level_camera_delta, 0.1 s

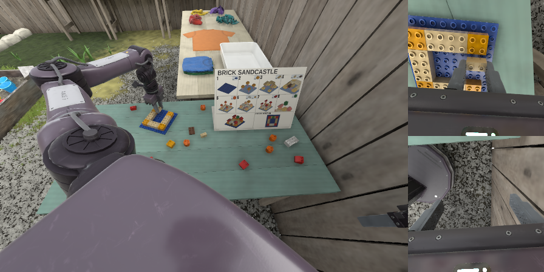R 438 375 21, 0 100 0, 100 0 10, 110. L -257 554 568, 0 100 0, 33 0 94, 30. Base. Head 39 55. Camera 598, 0 83 56, 100 0 0

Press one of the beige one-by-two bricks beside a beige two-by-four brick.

R500500500 L499508499501500500470 B500500500 E499500
